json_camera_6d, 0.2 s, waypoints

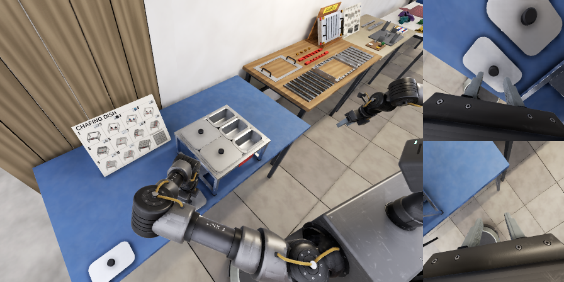R 674 -87 1004, -15 36 92, 96 -16 22, 48. L -109 271 940, -7 62 78, 40 -70 59, 45. Base. Camera 987, 7 -62 -78
{"right": {"position": [0.674, -0.087, 1.004], "rotation": [-0.227, -0.920, 0.319, 0.963, -0.163, 0.217], "gripper": 0.048}, "left": {"position": [-0.109, 0.271, 0.940], "rotation": [-0.913, -0.354, 0.203, 0.402, -0.699, 0.591], "gripper": 0.045}, "base": [0.000, 0.000, 0.000]}

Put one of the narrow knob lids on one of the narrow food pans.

{"right": {"position": [0.675, -0.086, 1.004], "rotation": [-0.227, -0.920, 0.319, 0.963, -0.163, 0.217], "gripper": 0.048}, "left": {"position": [-0.109, 0.275, 0.944], "rotation": [-0.913, -0.356, 0.201, 0.403, -0.704, 0.585], "gripper": 0.060}, "base": [0.000, 0.000, 0.000]}
